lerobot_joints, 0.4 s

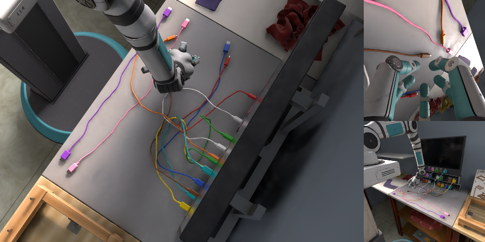R joints -4 68 97 -121 -42 58, 497 173 74, -18 56 -81, 37 80 48, 37, tips 0 -26 146, 25 -8 146, 16 21 147, -15 21 146, -25 -8 147. Torso joints 875. Base. Camera 748 -244 1274, -11 19 -98, 85 53 1
{"j1.pos": -3.6, "j2.pos": 67.9, "j3.pos": 97.4, "j4.pos": -120.9, "j5.pos": -42.0, "j6.pos": 57.9, "grip.pos": 23, "thumb_x.pos": 0.0, "thumb_y.pos": -26.4, "thumb_z.pos": 146.3, "index_x.pos": 25.4, "index_y.pos": -7.8, "index_z.pos": 146.4, "middle_x.pos": 15.6, "middle_y.pos": 21.2, "middle_z.pos": 146.8, "ring_x.pos": -15.2, "ring_y.pos": 21.4, "ring_z.pos": 146.5, "little_x.pos": -25.3, "little_y.pos": -8.2, "little_z.pos": 146.7, "t1.pos": 875.3, "forward.pos": 0.0, "left.pos": 0.0, "turn_left.pos": 0.0}

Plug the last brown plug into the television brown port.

{"j1.pos": -6.4, "j2.pos": 72.7, "j3.pos": 95.8, "j4.pos": -114.5, "j5.pos": -41.1, "j6.pos": 53.2, "grip.pos": 23, "thumb_x.pos": 0.0, "thumb_y.pos": -26.5, "thumb_z.pos": 146.3, "index_x.pos": 25.5, "index_y.pos": -7.8, "index_z.pos": 146.4, "middle_x.pos": 15.5, "middle_y.pos": 21.1, "middle_z.pos": 146.8, "ring_x.pos": -15.2, "ring_y.pos": 20.7, "ring_z.pos": 146.4, "little_x.pos": -24.9, "little_y.pos": -8.6, "little_z.pos": 146.6, "t1.pos": 875.3, "forward.pos": 0.1, "left.pos": 0.0, "turn_left.pos": 0.0}
